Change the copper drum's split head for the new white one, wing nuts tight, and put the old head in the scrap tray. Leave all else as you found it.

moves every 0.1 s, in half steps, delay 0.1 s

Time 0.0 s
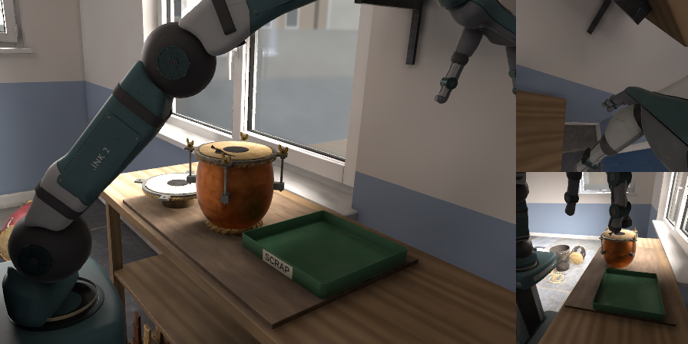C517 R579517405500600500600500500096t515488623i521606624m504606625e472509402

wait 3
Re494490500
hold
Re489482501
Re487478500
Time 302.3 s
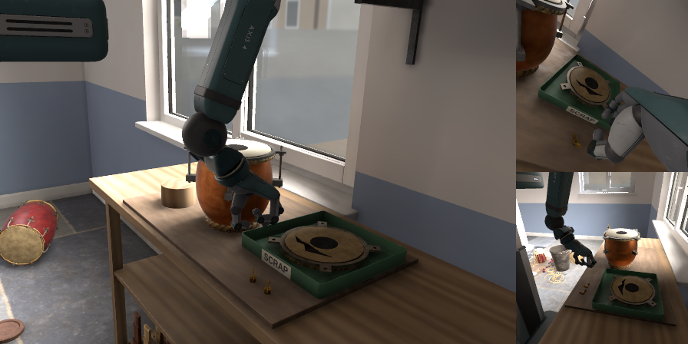C517 R501598450497600509593500536013t517527606i517567608m506543574e498461443

R499544498
hold
hold
hold
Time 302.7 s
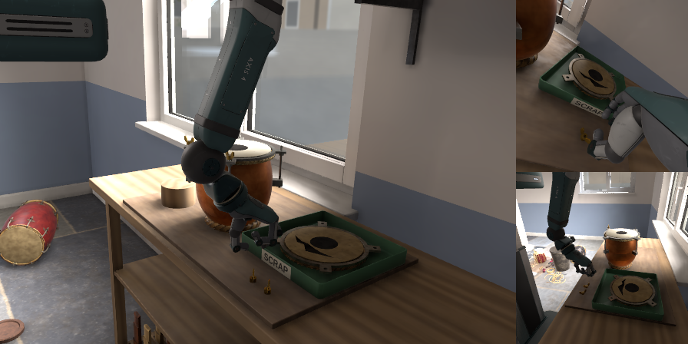C517 R501603450497599510594500534013t517527606i517567608m506543574e498467442

hold
R500536500
R500572500
R500578500
R500562500
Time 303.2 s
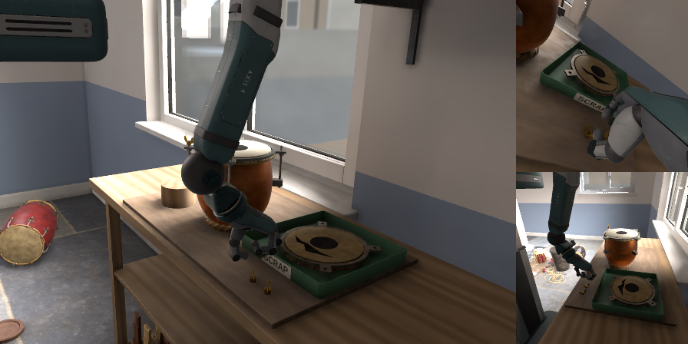C517 R501611450496599510594500534013t517527606i517567608m506543574e498474442

R500542500
R500524500
R500510500
R500504500
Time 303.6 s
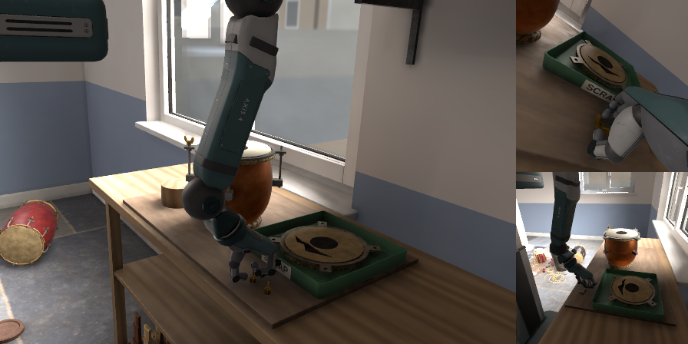C517 R501621450496599510594500535013t517527606i517567608m506543574e496483442

hold
R501500498
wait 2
R500500500t500505500i500495500
hold
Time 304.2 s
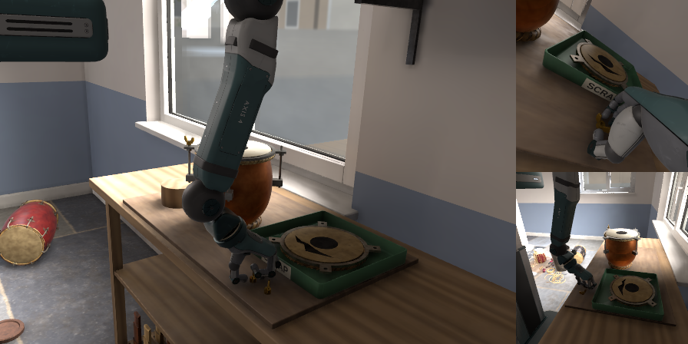C517 R501621450497599510594500534013t517527606i517567608m506543574e496484441

Rt501504500i501495500
Ri501495500
Ri501495500
Rt500501500i500495500
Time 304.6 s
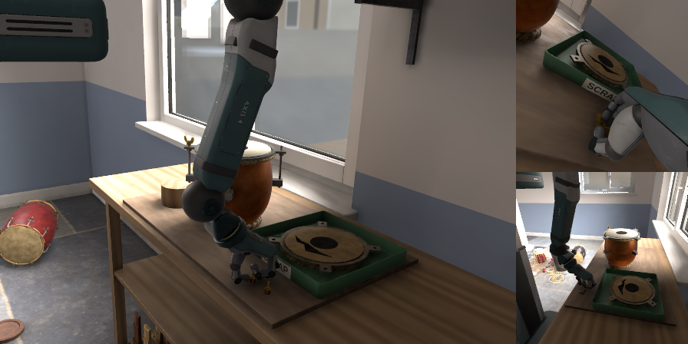C517 R501621450497599510594500534005t518532606i518560608m507543574e496484441

Rt500503500i500495500
Rt500501500i500499500
Rt500501499i500498498m500500499
Rt500503498i501496497m500500497
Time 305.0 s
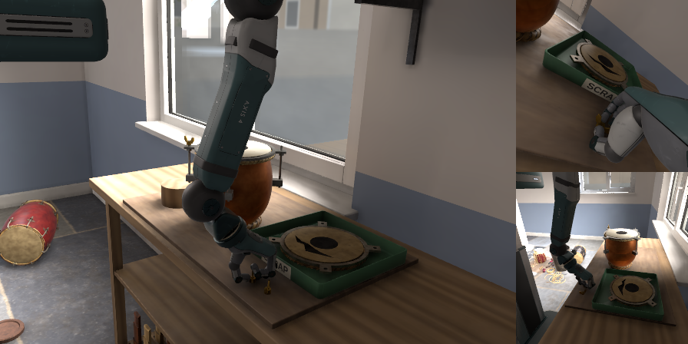C517 R501621450497599510594500534003t518533606i518558608m507543574e496484441

Rt500505498i501495497
Rm500500497
Rt500505498i501494497m500500497
Rm500500497
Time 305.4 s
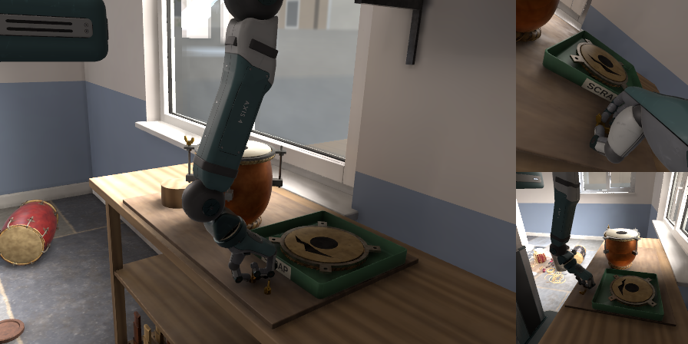C517 R501621450497599510594500534002t518534606i518558608m507543570e496484441

Rm500500497
Rm500500497
hold
R500496500m500500497
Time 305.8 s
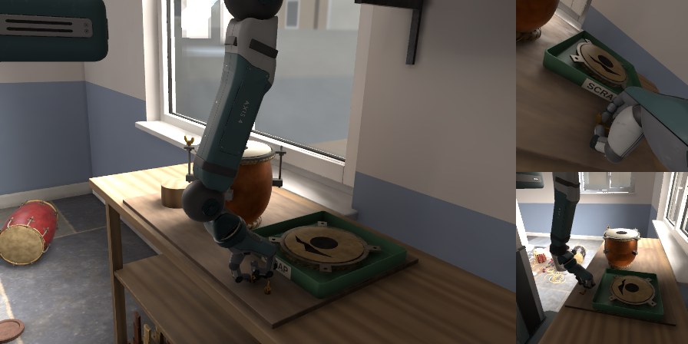C517 R501621450497599510594500534002t518534606i518558608m507543567e496484441

R500492500
R500484500
R500472500m500501498
R500434500
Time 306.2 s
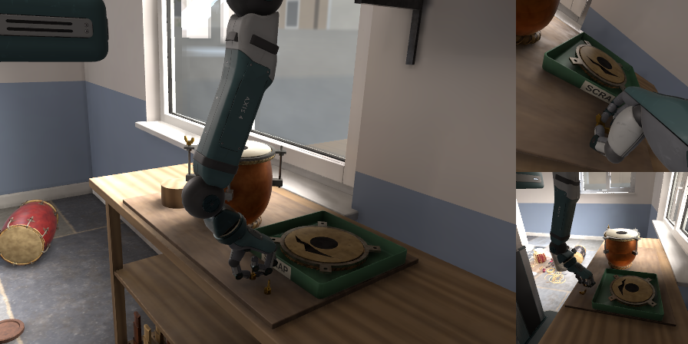C517 R501619450497599510594500535002t518534606i518558608m507543565e496482442

R500396500
R500376500
R500372500
R500370500
